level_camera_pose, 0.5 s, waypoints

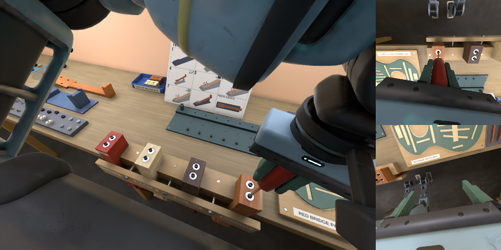R 404 145 -38, 0 100 0, 94 0 -34, 110. L 141 236 86, -1 100 0, -83 -1 56, 26. Base. Head 20 48. Camera 447, 0 74 67, 100 0 0
R601536240500600500594500466110 L535559271499600500417499556026 B500500500 E500500

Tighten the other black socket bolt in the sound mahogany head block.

R601536241 L535560271499600500480500598000
